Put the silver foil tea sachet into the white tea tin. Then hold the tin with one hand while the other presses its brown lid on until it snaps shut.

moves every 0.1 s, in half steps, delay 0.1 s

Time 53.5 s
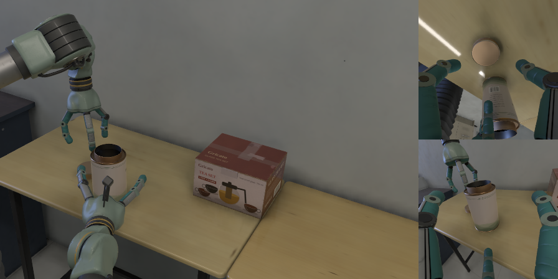C529 R452660469494509599587550501142t500418647i571541647m429541647e459663341 L425665528505600493564502577098t500557647i549472647m451472647e434577468

R496510543506492409500e493492545 L497562499
R495516545503494434500e488496548 L497538499
R494520544501498464500 L499516498502500499500
R495516529
R496506512
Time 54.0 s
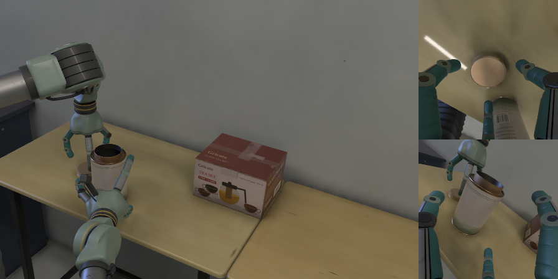C529 R452664479494509599600500506142t500418647i571541647m429541647e456663351 L425676529501600500567500574098t500557647i549472647m451472647e436584467

hold
hold
R499496498
R499496503 L499498498
R498496523 L498510497
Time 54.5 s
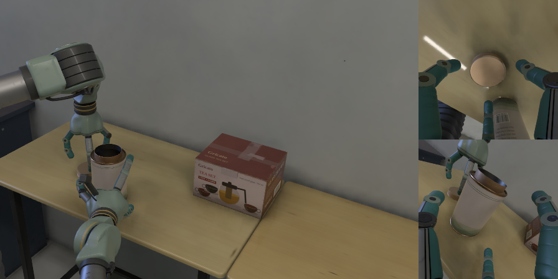C529 R452664480494509599600500506142t500418647i571541647m429541647e456663351 L425676528501600500567500574098t500557647i549472647m451472647e437584467

R495498545502500499500e489484550 L500522496501500502500
R494498565e484474569 L500532496
R494498573 L500532496
R495496567 L500526496500500500500
R495496553 L498520494
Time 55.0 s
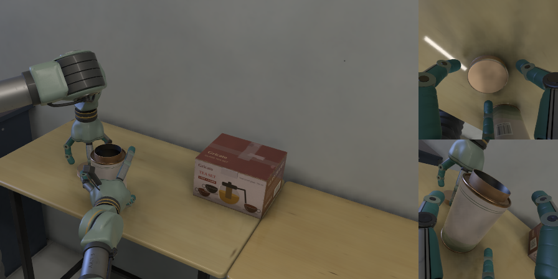C529 R451665494494508599600500506142t500418647i571541647m429541647e453657365 L425682528500600500567500574098t500557647i549472647m451472647e438589467

R498496530 L500510496
R497496511
hold
hold
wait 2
R496498498
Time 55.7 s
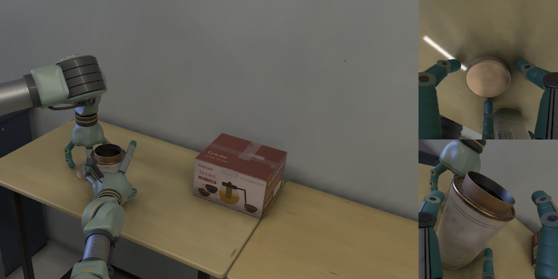C529 R451665498494508599600500506142t500418647i571541647m429541647e452654369 L425684528500600500567500574098t500557647i549472647m451472647e438590467

L498498497
R495498496
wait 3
R498498497t500504500i497498500m503498500 L499496498t500495500i497502500m504502500
Rt500512500i490494500m510494500 Lt500487500i490506500m510506500
R498500497i490494500m510494500 Li490506500m510506500
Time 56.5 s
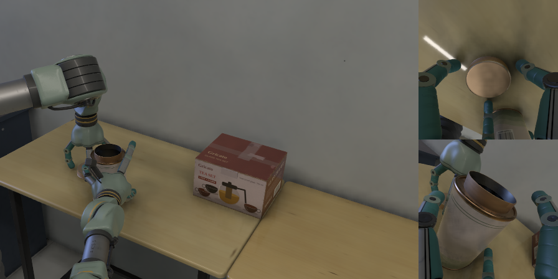C529 R451665498494508599600500506142t500421647i569540647m431540647e452655369 L425684528500600500567500574094t500554647i548473647m452473647e438590467

R498502497t500510499i491495499m509495499 L499496498t500491500i490506500m510506500
Rt500496500i491495500m509495500 Lt500489500i490506500m510506500
R498502497t500492500i490494500m510494500 Lt500498499i497502499m503502499
R496502498i490494500m498501500 L499496498t500495499i493504499m506503499
R496502498i490494500 Lt500494498i491505498m508505498
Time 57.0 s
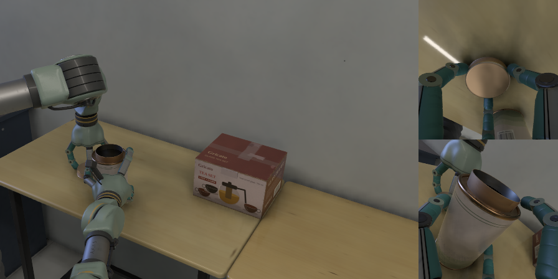C529 R451666498494508599600500506116t500424647i553530647m447531647e452655369 L425684528500600500567500574072t500543647i539478647m462478647e438590467

R496502498t500507500i499499500m503498500
R498502497t500512501i494497500m512493500
R498502497t500511501i492496500m514492500
Rt500509501i488494500m511494500
R498502497t500510501i488493500m506494500
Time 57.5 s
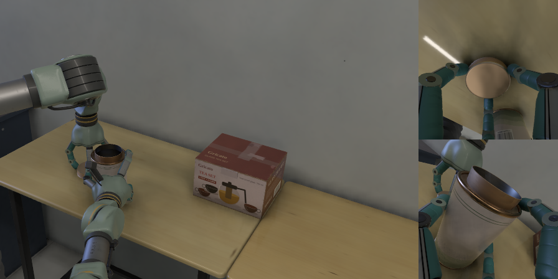C529 R451667498494508600600500506108t500428647i551529647m452530647e452655369 L425684528500600500567500574070t500543646i538478647m462479646e438590467

Rm503495500
R498504497i490493500
hold
R500504496
Rt501509501m501494500
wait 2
L499468498t500488498i484509496m516508496
L499436498500498500500t500480495i474515491m527514491
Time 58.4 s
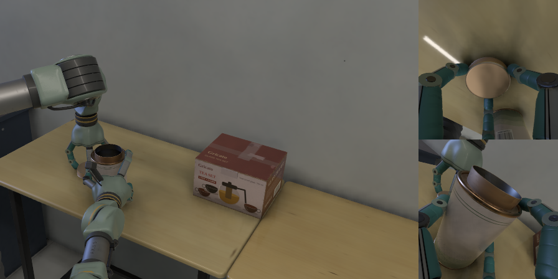C529 R451667498494508600600499506107t500428646i551529646m454529647e452655370 L425683528500600500567500574070t500542646i538478646m463479646e438590467

Rt501510502i490492500 L501396497500496500500t500476493i470517488m531516488
L501378494500492500500
L508366486500490500500i469517489
L515366474500488500500m530517489
L527374457500488500500
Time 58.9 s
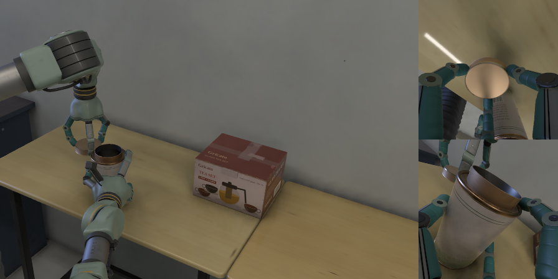C529 R451667498494508600600500506107t500428646i552529646m454529647e452655370 L426658526500600500562500578068t500541646i537479646m464479646e436573461

Rt501510502i491492500m500494500 L541386441500488500500
L554408424498490501500
L562428411498490501500
L563448408498490501500
L559460413500492500500
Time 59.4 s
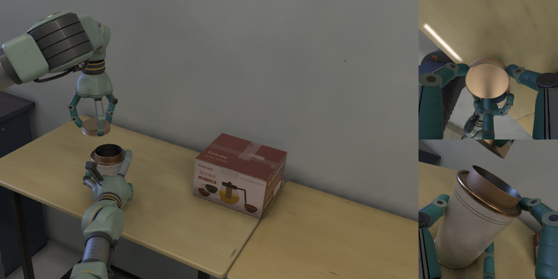C529 R451667498494508600600500506108t500428646i552528646m454529647e452654370 L438638510500600500556500583068t500541646i537479646m464479646e438563441

L548478430500494500500
L536492444500496500500e508504452
L520500468
Rt501510501m499494500 L509500485499498498500
hold
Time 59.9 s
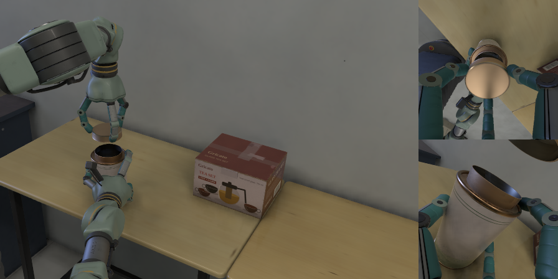C529 R451667498494508600600500506108t500428646i552528646m454529647e452654370 L446636499500600500553500585068t500541646i537479646m464479646e440563430

hold
hold
L498520504491500496500
L495542510483500492500
R498504497 L492552514479500489500
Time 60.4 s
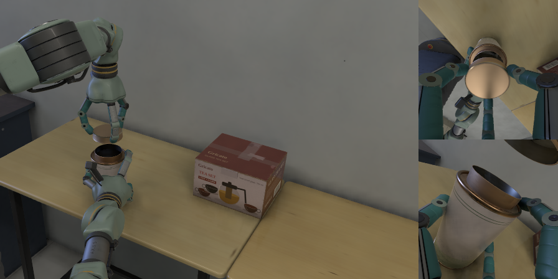C529 R451667498494508600600500506108t500428646i552528646m453529647e452654370 L446639499502600495552503585068t500541646i537479646m464479646e440564434

L494544513484500489500
L496530505
L499520498496500498500
hold
L501502494
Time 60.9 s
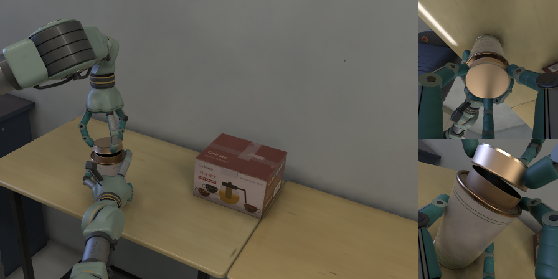C529 R451667498494508600600500506108t500428646i552528646m453529647e452654370 L445647501506599488553507585068t500541646i537479646m464479646e440566441

L501498494
L502498492
L503498489
L504500488
L504500491504500502500i469516489
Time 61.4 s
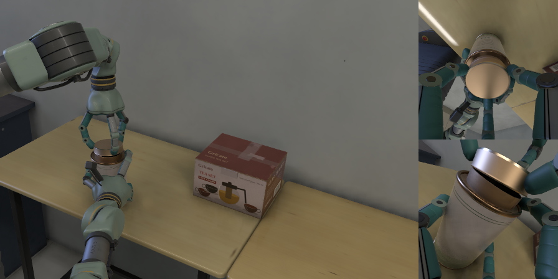C529 R451667498494508600600500506108t500428646i552528646m453529647e452654370 L446647500506599488553507585068t500541646i538479646m464479646e440566440

L505502492509500504500
L505504492512500504500
L504504491513500506500
L503504493511500507500
L501504494511500507500
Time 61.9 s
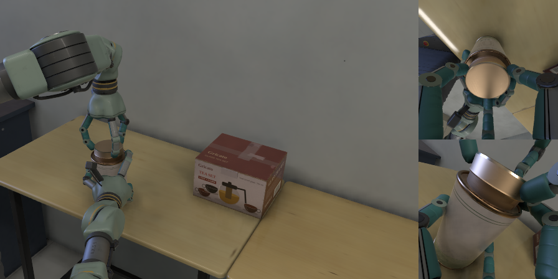C529 R451667498494508600600500506108t500428646i552529646m453529647e452654370 L446648499502600496552502585068t500541646i538479646m464479646e442570433

L499506498509500504500
L498508501
hold
L498502501500500500500
hold
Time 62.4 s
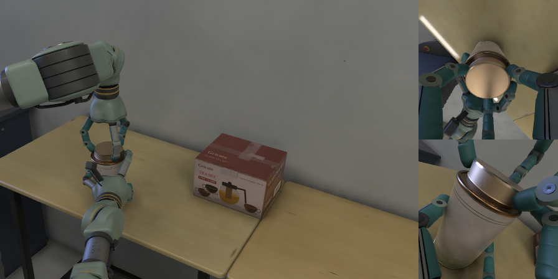C529 R451667498494508600600500506108t500428646i552528646m453529647e452654370 L446650499500600500552500585068t500541646i537479646m464479646e443572431

hold
L499496498
hold
L499502498
L499508498
L499514498
L499516498
L499520498
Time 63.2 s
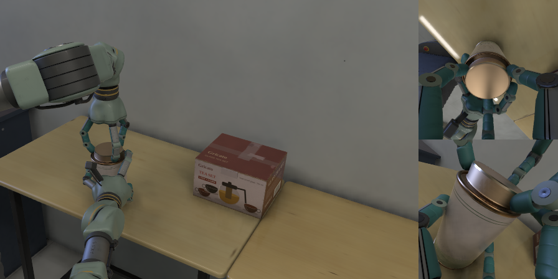C529 R451667498495508600600499506108t500428646i552529646m453529647e452654370 L446651500500600500552500585068t500541646i537478646m464479646e444573432

L499522498
L499524498i470518489m529517489
hold
L499524498
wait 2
R499500498t501505501i495496500m500497500 L499518498
R498496497501500502500t500501500i500500501m501500500 L499512498
R498492497t500498500i501501500m499501500 L499508498
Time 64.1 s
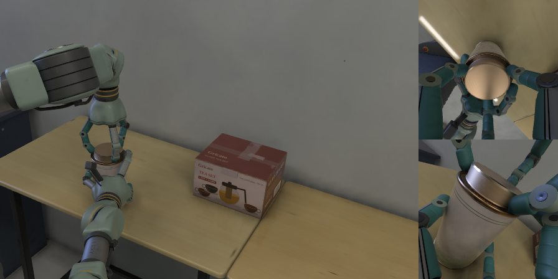C529 R451667498495508600600499505108t500428646i552529646m453530647e452654370 L446651500500600500552499585068t500540646i537478646m464478645e444573432

R498488497t500497500i503501500m497501500 L499504498
R499484498t500496500i503502500m495501500 L499502498
R498484497t500495500i508505500m488505500 L499500498
R498486482t500494500i512508500m484507500
R499488465t500499501
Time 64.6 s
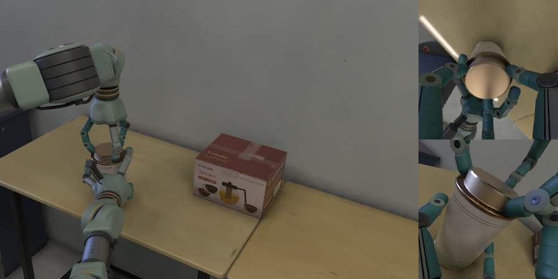C529 R451665498495508600600500505123t500422646i558533647m445534647e452655369 L446651500500600500552500585068t500540646i538479646m464478646e444573432

R500488443t500502501
R500482429 L498500497
R503478418t500502500 L498496497
R502472413 L498492497
R503470418 L498486497
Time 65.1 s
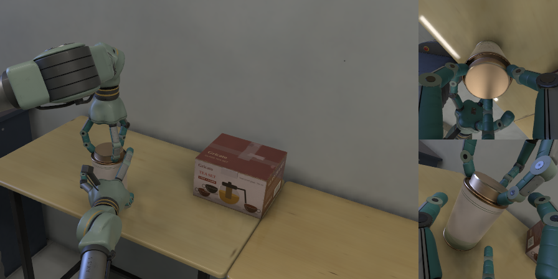C529 R452662484495508600600500505136t500423647i566538647m435538647e454663354 L446651500500600500552500585068t500541646i538479646m464479646e444573432

R501472426 L498478497
R499472439 L499474498
R500476451 L499474498
R500482469 L499482498
R499490484
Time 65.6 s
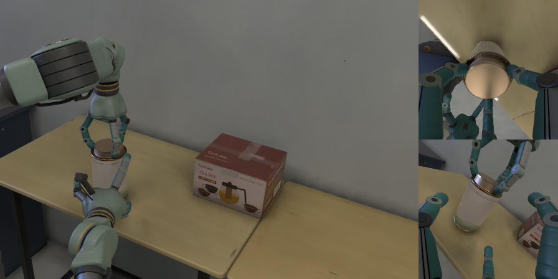C529 R452656470495508600600500505136t500424646i566538647m435538647e457665342 L446647500500600500552500585068t500541646i538479646m464479646e443570431

L499494498
L499496498
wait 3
R499498498
R500498500
hold
hold
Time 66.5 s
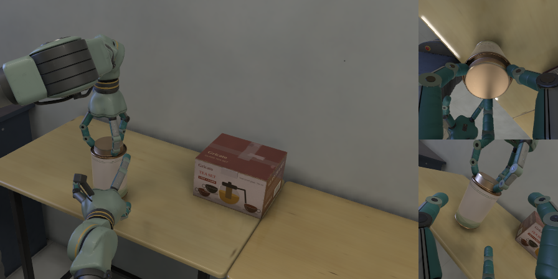C529 R453656469495507600600500505136t500424646i566538647m435538647e457665342 L446646500500600500552500585068t500541646i538479646m464479646e443570431

hold
L494496525
L490496556
L486494594
L485496616
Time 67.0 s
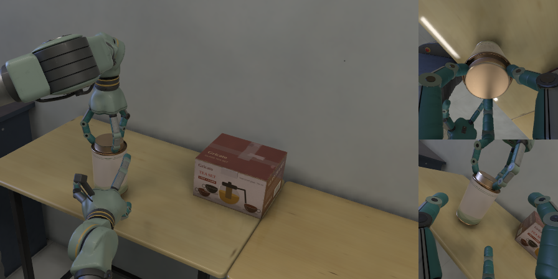C529 R453656469495507600600500505136t500424646i566538647m435538647e457665342 L445646508500600500552500585068t500541646i538479646m464479646e442570439

L484494628
L482494629
L482492629505500497500
L481492628508500495500
L481492628513500494500
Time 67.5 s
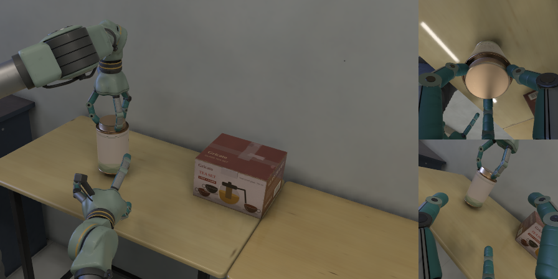C529 R453656470495508600600500505136t500424646i566538647m435538647e457665342 L442645537501600501552499585068t500541646i538479646m464479646e434575467

L481494628515500493500
L483494619512500493500
L485496611512500493500
L489502592
L491510572507500496500
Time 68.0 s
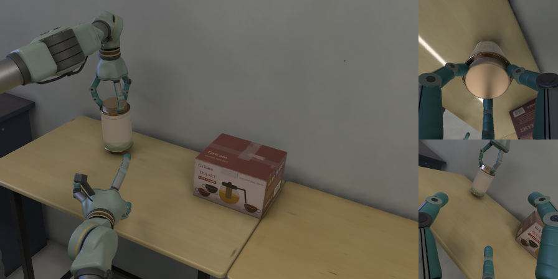C529 R452656470495508600600500505136t500424646i566538647m435538647e457665342 L438646564505599509552490585068t500541646i538479646m464479646e419584490

L493518542
L496522519i469516489m529518489
L499516503
hold
L498498494502500499500
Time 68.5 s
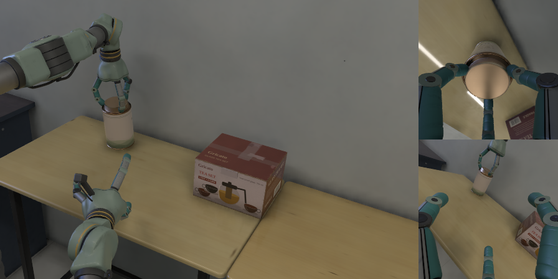C529 R453656469495507600600500505136t500424646i566538647m435538647e457665342 L438650571506599511552488585068t500541646i537478646m463479646e413590497

hold
hold
hold
L499500498t500483495i477513493m523513493
L500500500503500498500t500494499i492505499m508505499
L500502504505500497500t500501500i501500500m499500500
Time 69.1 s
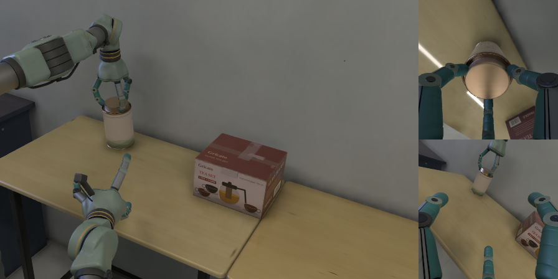C529 R453656470495507600600500505136t500424646i566538647m435538647e457665342 L438650571506599511552487585069t500542646i538479646m463479646e413590497

L504502507508500495500t500502500i502499500m498499500
L505502511510500494500t500502500i502498500m498498500
L505496511510500494500t500503500i503498500m497498500
L502478506t500506500i505497500m495496500
L498458497i505496501m494496501
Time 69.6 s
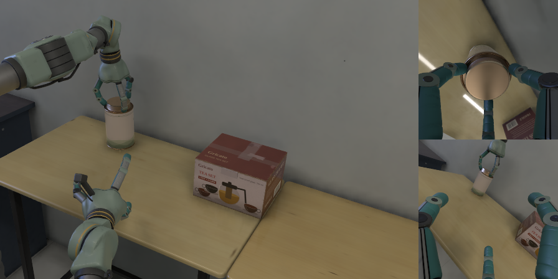C529 R453656470495507600600500505136t500424646i566538647m435538647e457665342 L439650574510598517551481584078t500547646i542476646m459477646e414589495

L487430475i502499501m497498501
L475416452e531422448
L461416427t500500501i499501500e543402421
L453428414
L452442412m501500500
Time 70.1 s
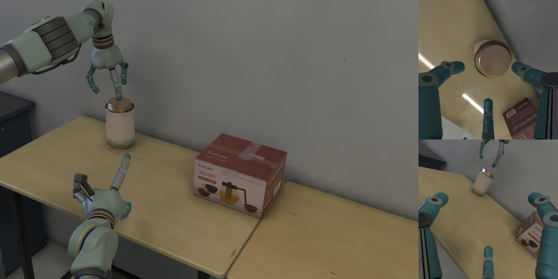C529 R453656469495507600600500505136t500424646i566538647m435538647e457665342 L434634564510598518551480583085t500550647i544475647m456475647e421572483

L454450420
L461460435
L470468448
L481478467
hold
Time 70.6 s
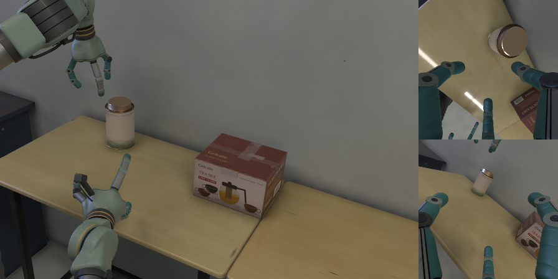C529 R452656470495507600600500505136t500424646i566538647m435538647e457665342 L426626550510598518551480583084t500550647i543475647m457474647e424559470

hold
hold
hold
hold
hold
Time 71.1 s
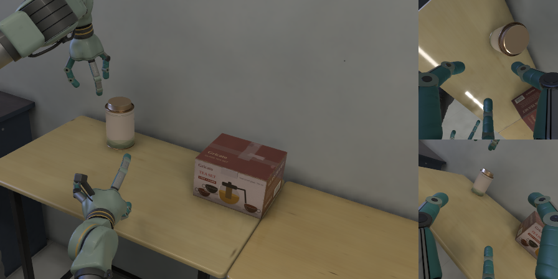C529 R453656470495507600600500505136t500424646i566538647m435538647e457665342 L426626550510598517551480584084t500550647i543475647m457474647e424559469

hold
hold
hold
hold
hold
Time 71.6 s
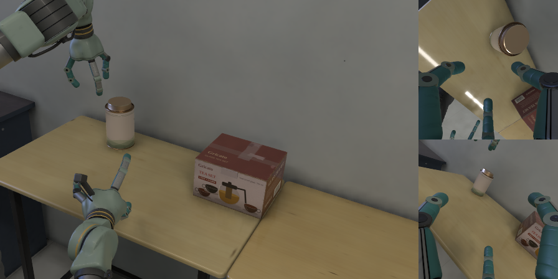C529 R453656470495507600600500505136t500424646i566538647m435538647e457665342 L426626550510598517551480584084t500550647i543475647m457474647e424559469

done
